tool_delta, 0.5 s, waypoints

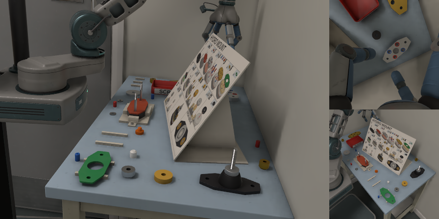R 230 237 1261, -1 100 0, 99 1 15, 50, tips 0 -35 158, 124 0 138, 0 34 157, -124 0 138. Base. Camera 430, 3 37 93, 100 -7 0

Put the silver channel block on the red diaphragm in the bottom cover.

R507564638499501496501i500500500m500500500r500500500 B500500500
